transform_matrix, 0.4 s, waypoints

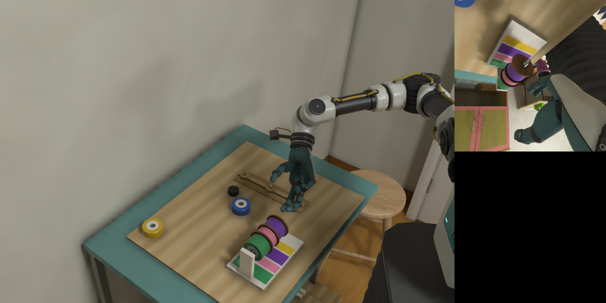R 380 -248 205, 45 89 -1, -45 22 -87, 76, tips 15 1 124, 24 92 126, 6 92 126, -10 40 66, -21 39 60. Base. Camera 417 624 1021, 9 -78 -62, -99 -13 2
matrix: 0.772 -0.452 0.447 0.380 -0.391 0.218 0.894 -0.248 -0.501 -0.865 -0.008 0.205; gripper: 0.076; thumb: 0.015 0.001 0.124; index: 0.024 0.092 0.126; middle: 0.006 0.092 0.126; ring: -0.010 0.040 0.066; little: -0.021 0.039 0.060
base: 0.000 0.000 0.000

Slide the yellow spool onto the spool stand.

matrix: 0.772 -0.452 0.447 0.381 -0.391 0.217 0.895 -0.247 -0.502 -0.865 -0.009 0.205; thumb: 0.015 0.002 0.124; middle: 0.006 0.093 0.126; little: -0.021 0.040 0.059
base: 0.011 0.014 0.198
